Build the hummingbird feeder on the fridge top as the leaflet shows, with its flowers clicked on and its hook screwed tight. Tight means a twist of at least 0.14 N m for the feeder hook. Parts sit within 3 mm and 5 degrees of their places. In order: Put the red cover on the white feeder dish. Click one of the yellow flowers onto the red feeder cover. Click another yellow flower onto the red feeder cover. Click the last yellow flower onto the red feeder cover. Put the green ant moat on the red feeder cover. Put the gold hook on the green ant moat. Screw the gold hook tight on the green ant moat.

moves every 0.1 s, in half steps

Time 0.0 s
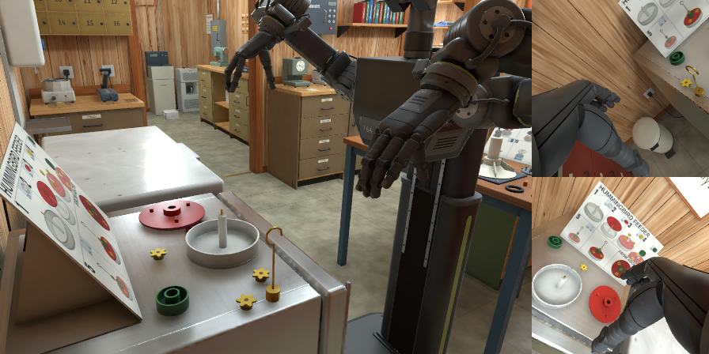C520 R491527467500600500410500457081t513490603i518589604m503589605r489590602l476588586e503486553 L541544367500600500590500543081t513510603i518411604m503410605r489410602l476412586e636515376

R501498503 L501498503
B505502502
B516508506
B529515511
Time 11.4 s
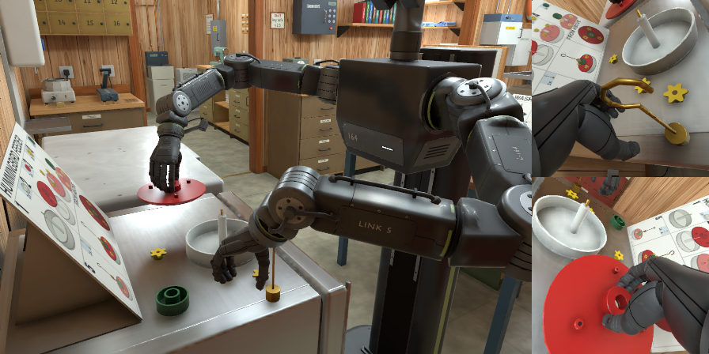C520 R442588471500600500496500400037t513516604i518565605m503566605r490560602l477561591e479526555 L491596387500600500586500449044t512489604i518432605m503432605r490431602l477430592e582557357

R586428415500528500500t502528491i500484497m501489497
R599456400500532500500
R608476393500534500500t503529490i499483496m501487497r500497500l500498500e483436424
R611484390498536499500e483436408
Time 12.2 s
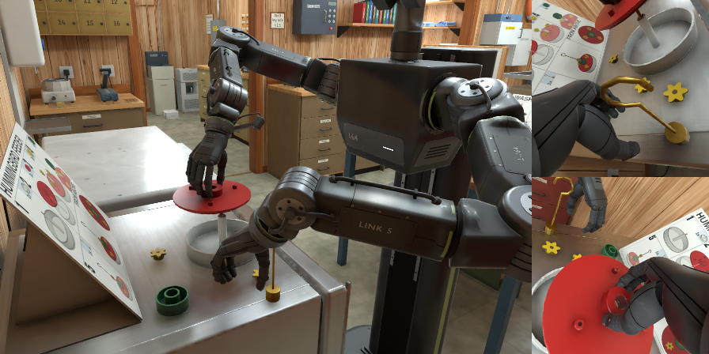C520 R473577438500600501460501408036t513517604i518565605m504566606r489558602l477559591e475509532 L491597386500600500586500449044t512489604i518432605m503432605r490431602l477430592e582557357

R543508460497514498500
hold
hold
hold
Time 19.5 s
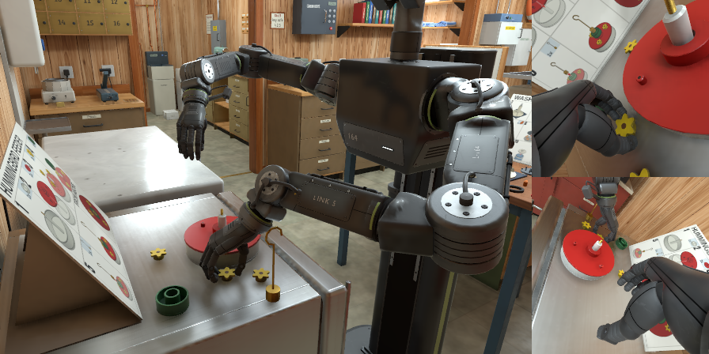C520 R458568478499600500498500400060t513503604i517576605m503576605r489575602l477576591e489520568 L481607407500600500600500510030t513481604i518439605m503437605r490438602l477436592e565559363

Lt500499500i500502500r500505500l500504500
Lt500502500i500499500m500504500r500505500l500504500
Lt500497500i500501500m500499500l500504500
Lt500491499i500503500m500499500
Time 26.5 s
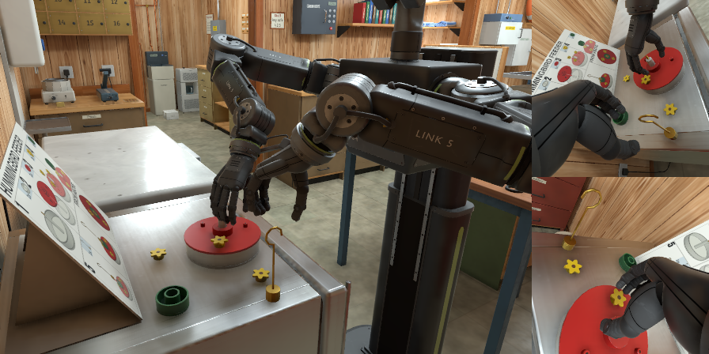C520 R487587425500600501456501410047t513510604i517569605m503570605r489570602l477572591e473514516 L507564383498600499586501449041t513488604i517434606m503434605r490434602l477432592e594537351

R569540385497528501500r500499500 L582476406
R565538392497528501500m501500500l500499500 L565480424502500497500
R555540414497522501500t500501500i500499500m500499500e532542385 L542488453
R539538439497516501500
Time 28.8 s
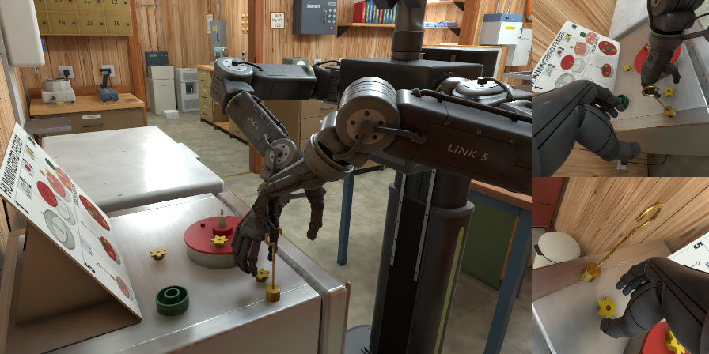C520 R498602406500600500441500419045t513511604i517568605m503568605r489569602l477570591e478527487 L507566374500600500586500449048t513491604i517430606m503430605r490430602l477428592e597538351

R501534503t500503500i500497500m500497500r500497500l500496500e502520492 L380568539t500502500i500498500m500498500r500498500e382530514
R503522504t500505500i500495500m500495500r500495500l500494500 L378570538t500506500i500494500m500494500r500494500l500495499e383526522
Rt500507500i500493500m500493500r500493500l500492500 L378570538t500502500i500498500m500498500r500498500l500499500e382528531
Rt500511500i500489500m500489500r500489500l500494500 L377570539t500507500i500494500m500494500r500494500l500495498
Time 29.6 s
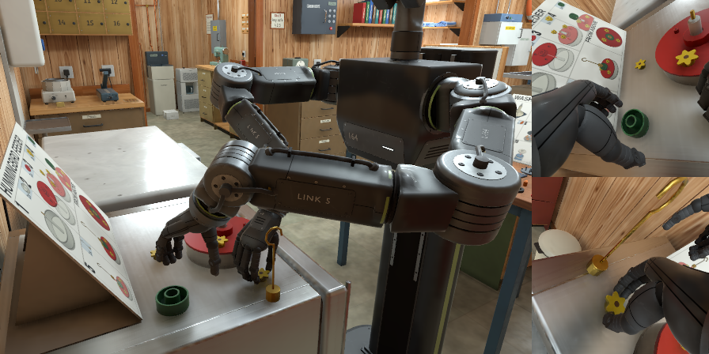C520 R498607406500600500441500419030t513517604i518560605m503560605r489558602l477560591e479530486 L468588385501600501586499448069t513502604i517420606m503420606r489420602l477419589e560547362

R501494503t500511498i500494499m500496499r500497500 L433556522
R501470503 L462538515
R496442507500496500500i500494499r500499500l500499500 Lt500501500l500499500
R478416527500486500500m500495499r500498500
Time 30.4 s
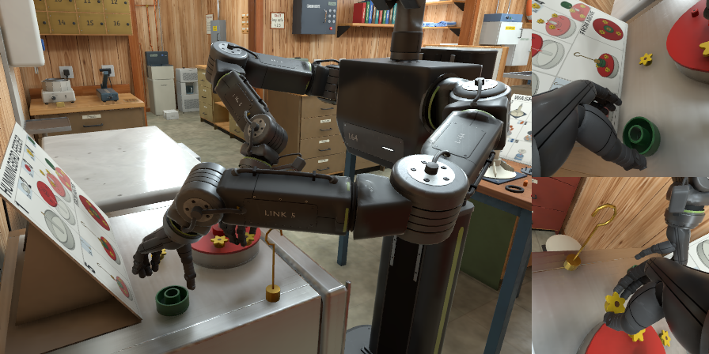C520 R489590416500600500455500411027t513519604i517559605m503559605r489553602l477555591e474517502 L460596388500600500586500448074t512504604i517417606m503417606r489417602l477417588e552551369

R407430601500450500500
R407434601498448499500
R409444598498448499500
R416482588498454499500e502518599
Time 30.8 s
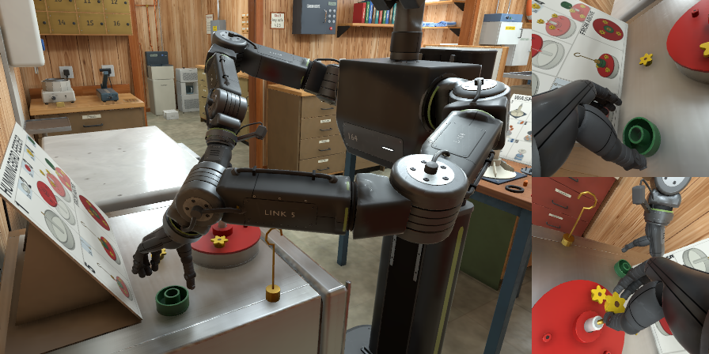C520 R474580431500600501481500402027t513519604i517559605m503559605r489553602l477555591e474511525 L460596388500600500586500449074t512504604i517417606m503417606r489417602l477417588e552551369

R429526575498460499500
R450558552500474500500
R473568528500486500500
R490552513
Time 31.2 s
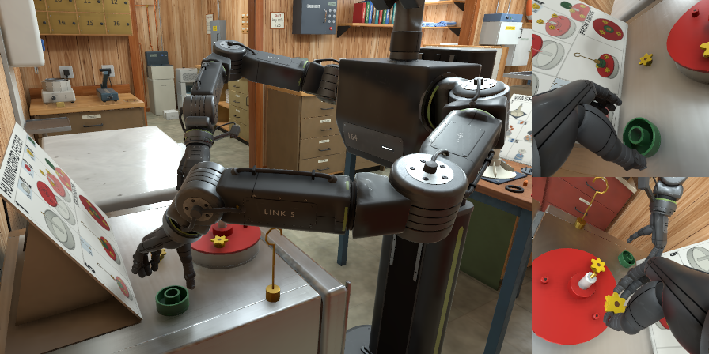C520 R465584441500600500498500400027t513519604i517559605m503559605r489553602l477555591e473518534 L459596388500600500586500449074t512504604i517417606m503417606r489417602l477417588e552551369

hold
hold
hold
hold
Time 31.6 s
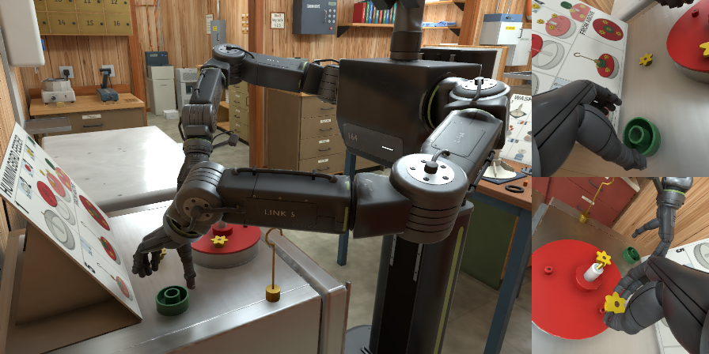C520 R465589442500600500499500400027t513519604i517559605m503559605r489553602l477555591e473520534 L460596388500600500586500449074t512504604i517417606m503417606r489417602l477417588e552551369

R502500501
hold
hold
R503498499 L503498499
R504498497
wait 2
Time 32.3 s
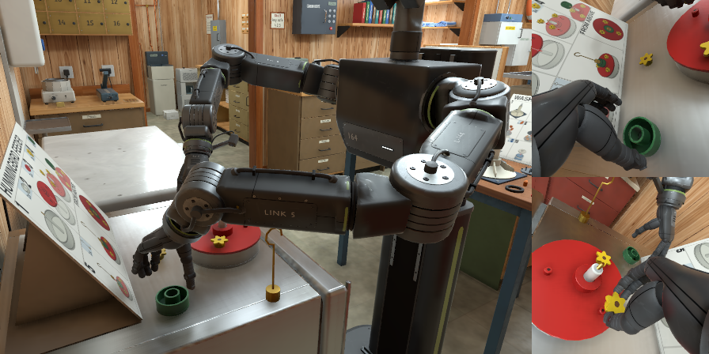C520 R465590441500600500499500400027t513519604i517559605m503559605r489553602l477555591e473520534 L459596387500600500586500449074t512504604i517417606m503417606r489417602l477417588e552551369

hold
hold
R505514503498496503500t500517496i500490498m501495499
R504526505497494505500t501525492i500486496m501492497
R504534505
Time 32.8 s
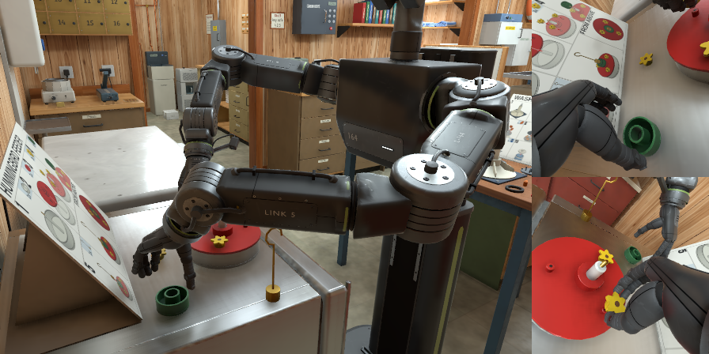C520 R465591441499600499501499400026t512520604i518559605m503559606r489553602l477555591e473521534 L460596387500600500586500449074t512504604i517417606m503417606r489417602l477417588e552551369

R504530505496496503500t502525492i500484496m500490497r500499500l500498500
R503524502t503525492
R503522502e498508492
R503520499
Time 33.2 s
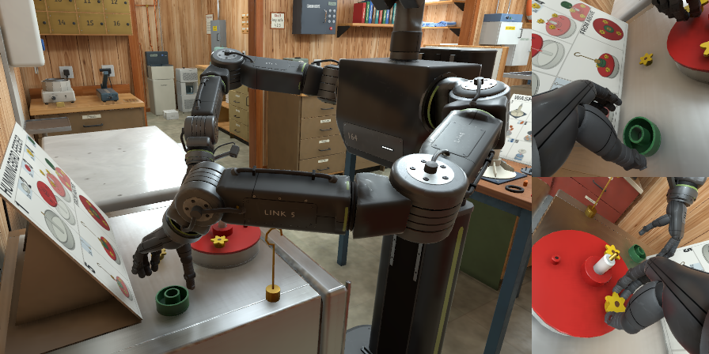C520 R465596442498600498502498400026t512520604i519558606m503559606r489552602l477554591e472523534 L459596387500600500586500449074t512504604i517417606m503417606r489417602l477417588e552551369

R502518501
hold
hold
R502500501
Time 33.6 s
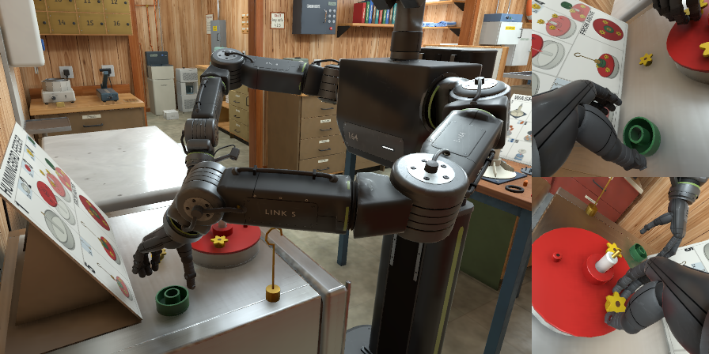C520 R465597442498600497503498400026t512520604i519558606m503559606r489552602l477553591e472523533 L460596387500600500586500449074t512504604i517417606m503417606r489417602l477417588e552551369

R502494501
R502492501t504526491i498485495
hold
hold
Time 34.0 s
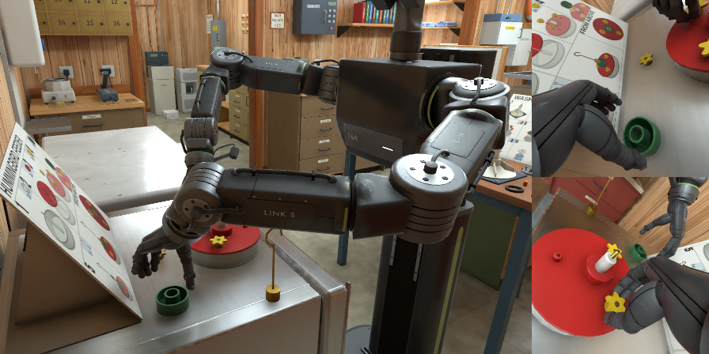C520 R465597442498600498503498400026t512520604i517558606m503559606r489552602l477553591e472523533 L459596387500600500586500449074t512504604i517417606m503417606r489417602l477417588e552551369

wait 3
R503500499
Rt503520495i500488497m500492498
Rt501507499i500496499m500497499
Rt500499500i500501500m500501500r500501500l500501500
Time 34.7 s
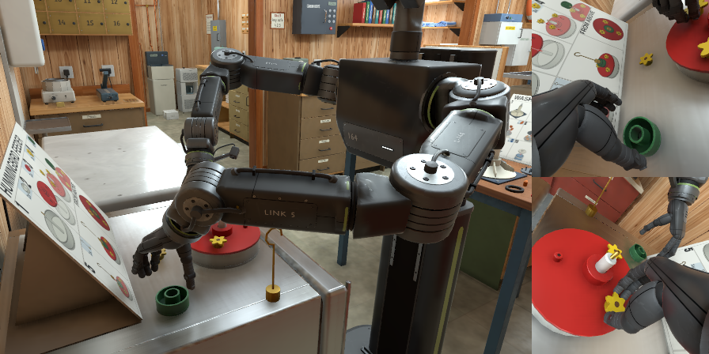C520 R465597442498600498503498400027t512519605i517558606m503559606r489552602l477553591e472523533 L459596387500600500586500449074t512504604i517417606m503417606r489417602l477417588e552551369

Ri500502500m500502500r500502500l500502500
Rt500499500i500502500m500502500r500503500l500503500
Rt500499500i500502500m500502500r500503500l500503500
Rt500497500i500503500m500503500r500503500l500503500
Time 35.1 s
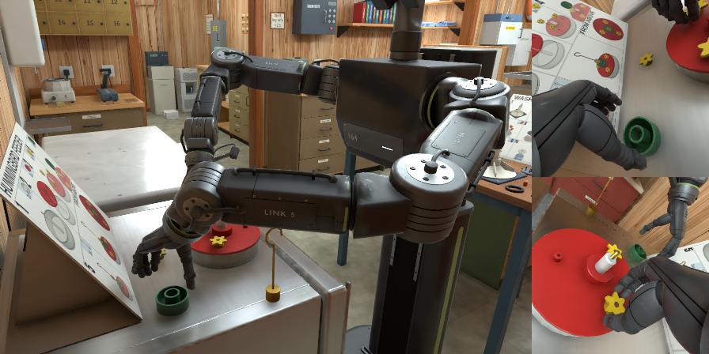C520 R465597442498600498503498400032t512517605i517561606m503562606r489555602l477557591e472523533 L459596387500600500586500449074t512504604i517417606m503417606r489417602l477417588e552551369

Rt500493500i500506500m500506500r500511500l500510500
R502500501t500495500i500504500r500511500
Rm501502500l500508500
Rm501500499l500504500
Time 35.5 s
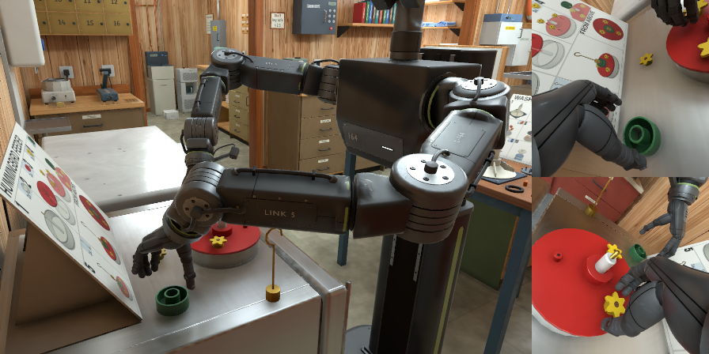C520 R465597442498600498503498400042t512512605i517566606m503566606r489566602l477567592e472523533 L459596387500600500586500449074t512504604i517417606m503417606r489417602l477417588e552551369

Rt501500500
R503496499
R495480493500502500500t500501500
R482464483500506500500t500499500i500501500m500501500r500501500l500501500
R455468461501512498500
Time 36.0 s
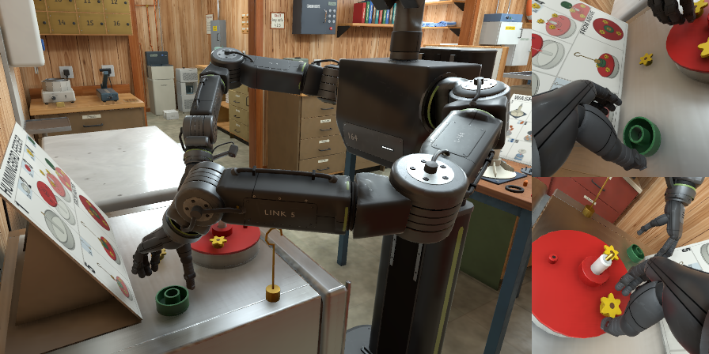C520 R464594441498600498502498400042t513512605i517566606m504566605r489567602l477568592e472522533 L459596387500600500586500449074t512504604i517417606m503417606r489417602l477417588e552551369

R430484440504520497500i500502500m500502500r500502500l500502500
R413500426502524497500e491520413
R408508423501526498500e495522406 L503500499
R423516437500522500500
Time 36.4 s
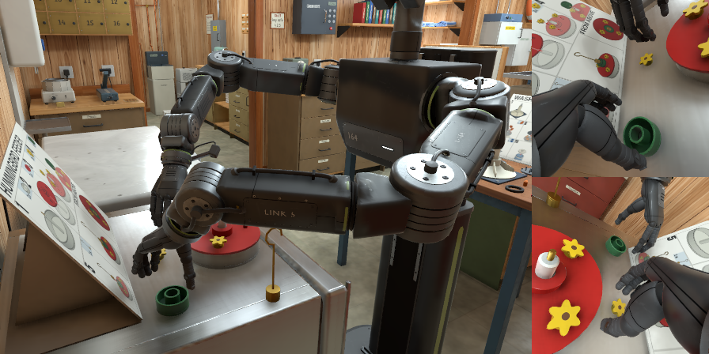C520 R451593431500600500490500400044t513511605i517568606m504568605r489569602l477570592e471524522 L459596387500600500586500449074t512504604i517417606m503417606r489417602l477417588e552551369

R444522453500516500500
R468518471
R484512487
hold
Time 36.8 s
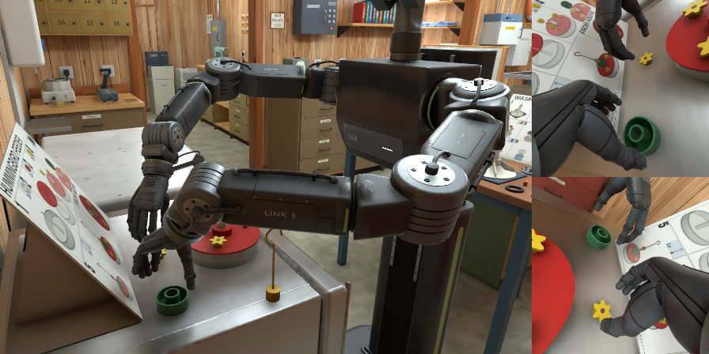C520 R444596425501600500484500401044t513511605i517568606m504568605r489569602l477570592e471528514 L460596387500600500586500449074t512504604i517417606m503417606r489417602l477417588e553551368

R500500500499502502500
hold
hold
hold
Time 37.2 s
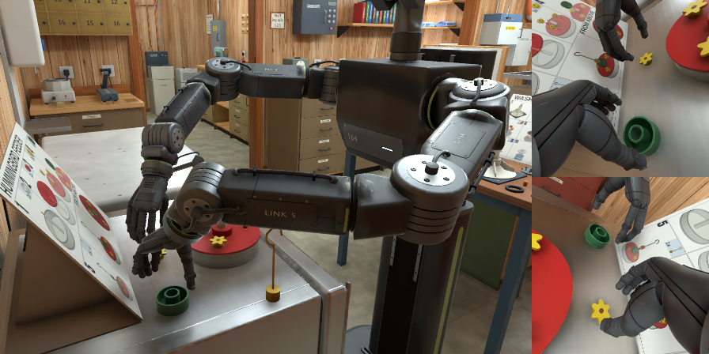C520 R444596424500600500483500401044t513511605i517568606m504568605r489569602l477570592e471528514 L460596387500600500586500449074t512504604i517417606m503417606r489417602l477417588e553551369

R502518501
R502534501
R503544502
R503544502
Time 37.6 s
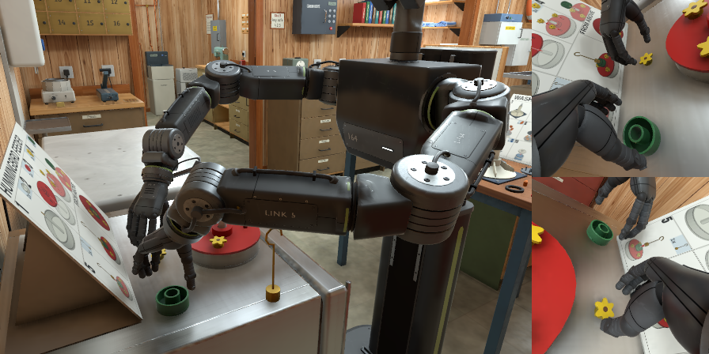C520 R444600424500600500483500401044t513511605i517568606m504568605r489569602l477570592e471530513 L460596387500600500586500449074t512504604i517417606m503417606r489417602l477417588e553551369

R503538502
R503534502
R502522501
hold
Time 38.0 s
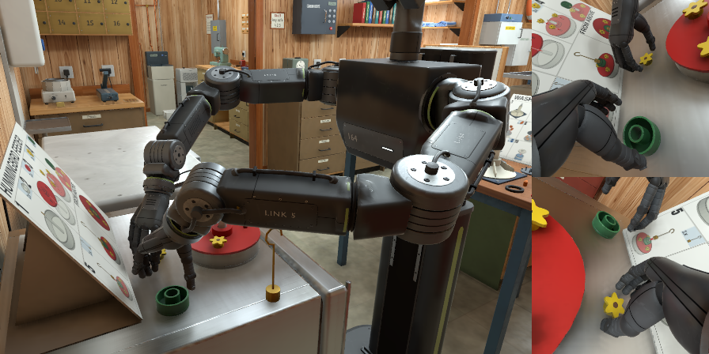C520 R444606424500600500483500401044t513511605i517568606m504568605r489569602l477570592e471534512 L460596387500600500586500449074t512504604i517417606m503417606r489417602l477417588e553551369

hold
Rt500503500i500497500m500497500r500497500l500497500
Rt500506500i500495500m500495500r500495500l500494500
Ri500495500r500495500
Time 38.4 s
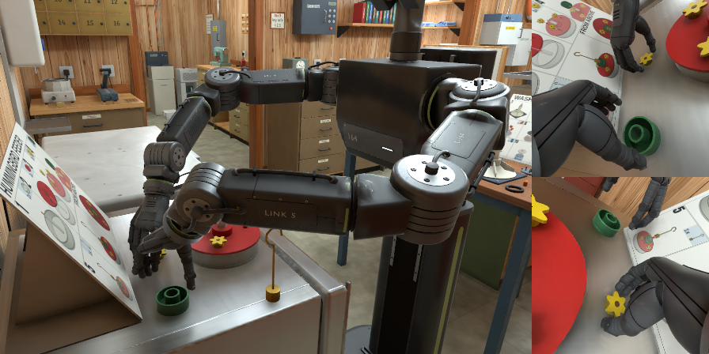C520 R444607424500600500483500401040t513513605i517565606m504566605r489566602l477567592e471534512 L460596387500600500586500449074t512504604i517417606m503417606r489417602l477417588e553551369

Rt500501500i500499500m499500500r500496500
Rt500505499i500496499m500499500
Rt500501500i500498500m500498500
Rt500503500i500497500m500499500
Rt500507499i500496500m500498500
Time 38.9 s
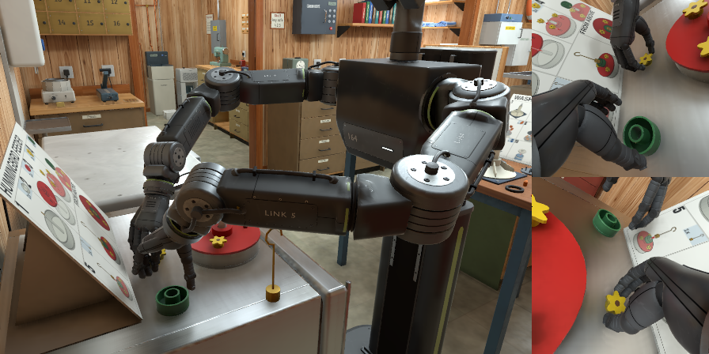C520 R444607424500600500483500401032t513518604i517561606m503563605r489562602l477564592e471534512 L460596387500600500586500449074t512504604i517417606m503417606r489417602l477417588e553551369

Rt501511498i500493499m500497500r500494500l500493500
hold
Rt501510498i500492498m500496499r500494500l500494500
hold
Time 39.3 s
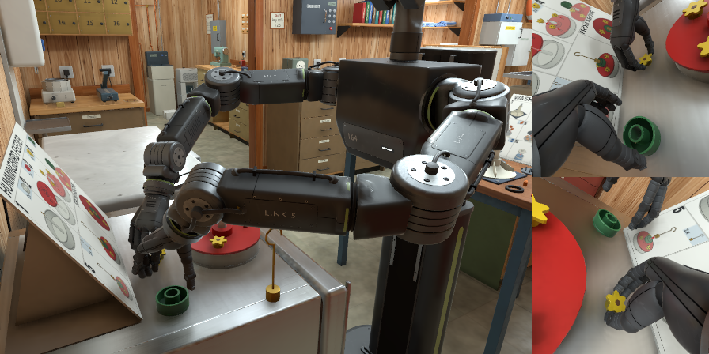C520 R444607424500600500483500401028t513520604i518560606m503561605r489556602l476558592e471534512 L460596387500600500586500449074t512504604i517417606m503417606r489417602l477417588e553551369

Ri500492498r500498500
hold
R503494502
R503472502
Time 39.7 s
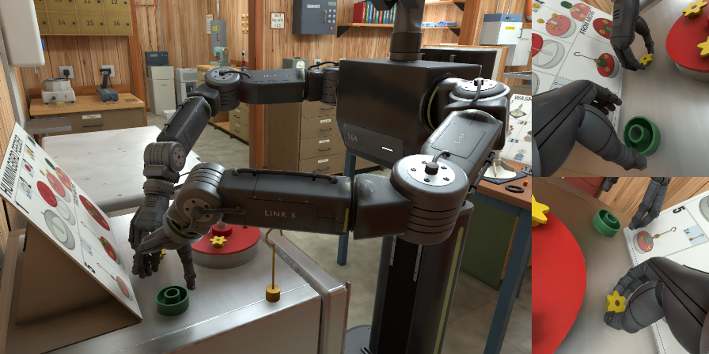C520 R444607424500600500483500401027t513520604i518559605m503561605r489555602l476557592e471534512 L460596387500600500586500449074t512504604i517417606m503417606r489417602l477417588e553551369

R503444502e500468504
R503408502502498501500e500452512
R510386503502494501500e502442517
R525382509500482500500e502450526
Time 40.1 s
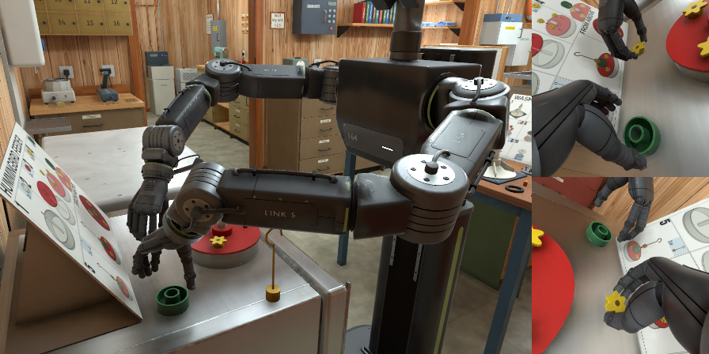C520 R444598425500600500483500401027t513520604i518559605m503561605r489555602l476557592e471528514 L460596387500600500586500449074t512504604i517417606m503417606r489417602l477417588e553551369

R541394516500470500500e501460531
R554426523500460500500
R562456525500454500500
R564478524500452500500
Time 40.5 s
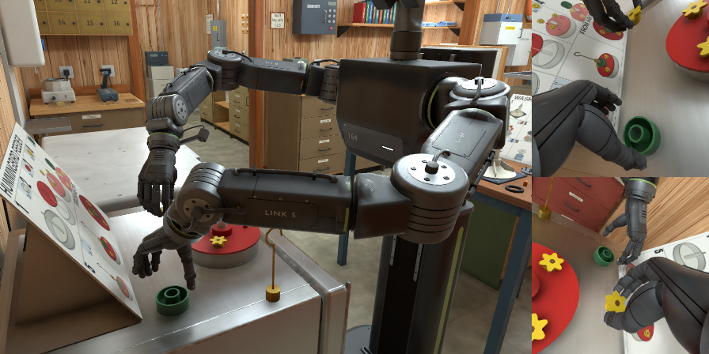C520 R449583427499600500499500400027t512520604i518559605m503561605r489555602l476557592e471522520 L460596387500600500586500449074t512504604i517417606m503417606r489417602l477417588e553551369

R566488525501450498500
R566492525501450498500
R568494526501450498500
R568496526501450498500e500510509
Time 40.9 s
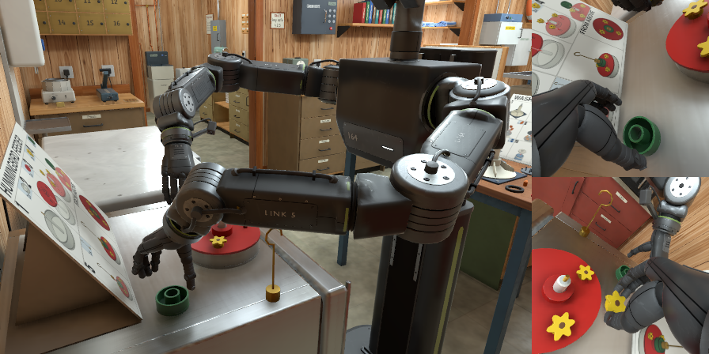C520 R461580431499600500528500404027t513520604i518559605m503561605r489555602l476557592e471525524 L460596387500600500586500449074t512504604i517417606m503417606r489417602l477417588e553551369

R568496526501450498500
R568496526499450497500
R568496526498450499500
R568496526500450500500
